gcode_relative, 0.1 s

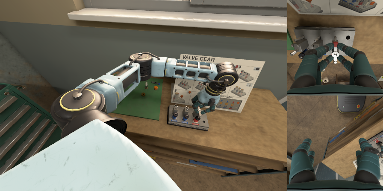R 376 -263 304, 0 0 -100, 0 100 0, 112, tips 19 -66 131, 19 66 131, -19 66 131, -19 -66 131. L 508 107 108, 0 0 -100, 65 -76 0, 6, tips 19 12 131, 19 -10 131, -19 -11 131, -19 13 131. Base. Head 51 50. Camera 102 59 565, 40 50 -77, 78 -63 0

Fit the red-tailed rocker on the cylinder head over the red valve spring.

T2 G91 G1 X-0.5 Y-0.6 Z-0.1 A0.0 B0.0 C0.0 S0.0
